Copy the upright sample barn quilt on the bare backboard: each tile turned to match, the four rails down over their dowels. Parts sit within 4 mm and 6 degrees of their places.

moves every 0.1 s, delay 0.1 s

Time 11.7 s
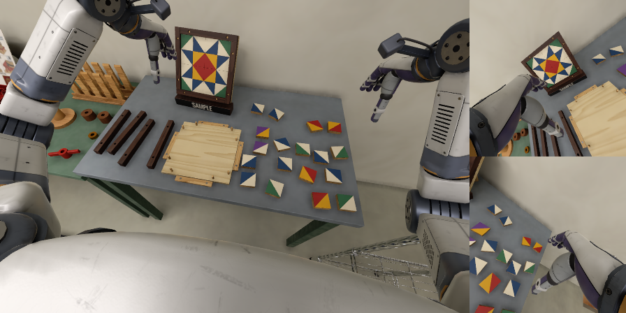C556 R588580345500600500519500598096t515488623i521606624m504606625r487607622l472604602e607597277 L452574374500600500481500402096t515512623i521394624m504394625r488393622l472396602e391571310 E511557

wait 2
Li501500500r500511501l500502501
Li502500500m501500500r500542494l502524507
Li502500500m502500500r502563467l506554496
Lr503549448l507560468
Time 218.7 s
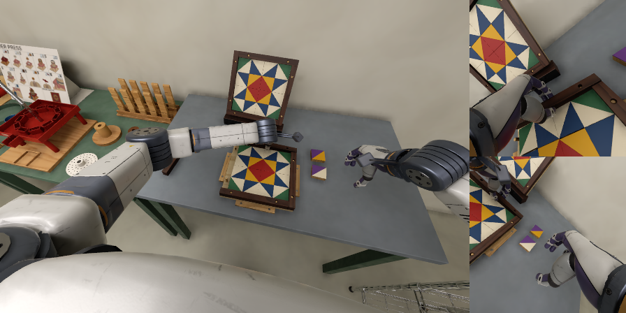C553 R590617323500600500513501599060t515509624i524585625m506585626r490540566l479539560e634583231 L535645376506600506478507403018t515469625i524437626m506436625r490457556l478458551e447590324 E512553

hold
L500500499500499500500
L499501499500498500500
L499501498500498500500
L500501499
L500502500500501500500
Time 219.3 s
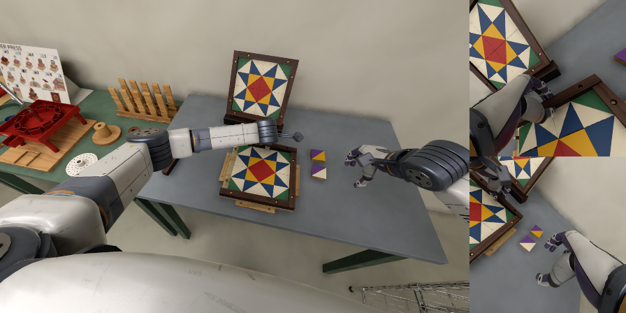C553 R590617323500600499513501599060t515509624i524585625m506585626r490540566l479539560e634583231 L535645375506600507480508402018t515468624i524436626m506436625r490457556l478458551e447590324 E512553

L500502501500503500500
L500502502500504500500
L500503502
L500503501500500500500
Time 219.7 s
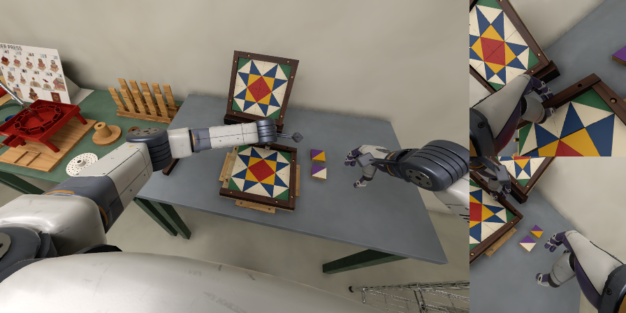C553 R590617323500600500513500599060t515509624i524585625m506585626r490540566l479539560e634584232 L536646376506600506477508403018t515469625i524436626m506436625r490457556l478458551e447590325 E512553

L500504500500498500500
hold
L500505500
L500500501
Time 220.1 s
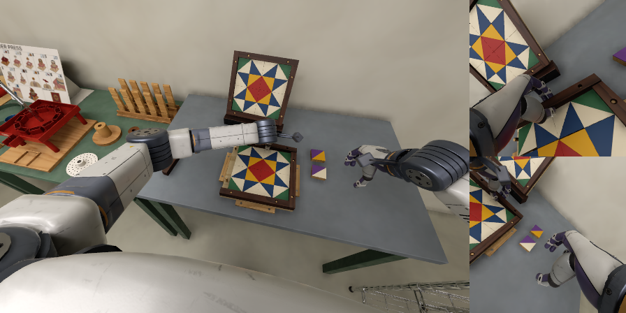C553 R590617323500600500513500599060t515509624i524585625m506585626r490540566l479539560e634584232 L536646376506600507478508403017t515469625i524436626m506436625r490457556l478458551e447590324 E512553

L500500500
hold
hold
hold
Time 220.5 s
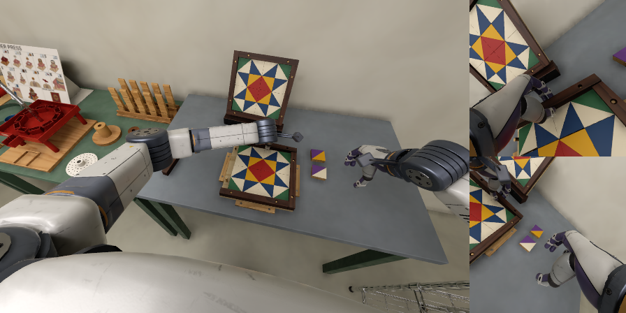C553 R590617323500600499513501599060t515509624i524585625m506585626r490540566l479539560e634584231 L536645376506600506478508403018t515469625i524436626m506436625r490457556l478458551e447590324 E512553

hold
Lt500490497i499507498m500504498
L500501500t500496499i500503499m500502499
Lt500501500i500499500m500499500
Lt500503500i500497500m500497500
Lt500505500i500495500m500495500
Lt500511500i500490500m500490500r500501502l501502502
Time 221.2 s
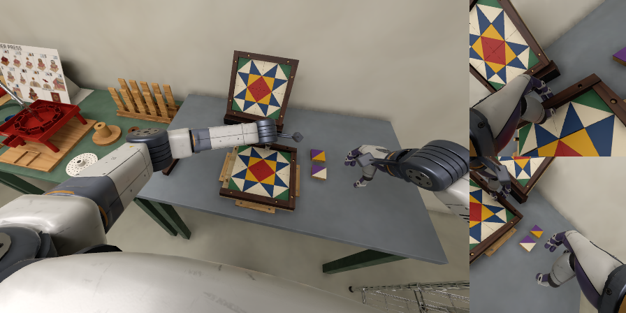C553 R590617323500600500513500599060t515509624i524585625m506585626r490540566l479539560e634584231 L536646376506600506478508403021t515471625i524435626m506434625r490457556l478458551e447590324 E512553

Lt500508500i500493500m500494501r500502506l500502505
Lr500501504l500502505
Lr500501502l500500502
Lr500500502l501500502
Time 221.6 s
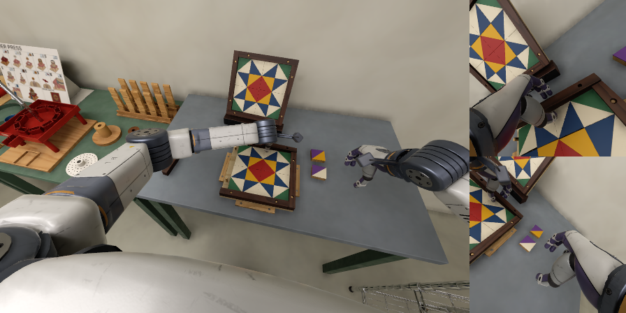C553 R590617323500600500513501599060t515509624i524585625m506585626r490540566l479539560e634584231 L535646375506600506478508403038t515480625i524426626m506427626r490459561l478461555e447590324 E512553

hold
Lr500500502l500500502
L500499500r500500502l500500502
L499492500r500500502
L498484501r500500502l500500502
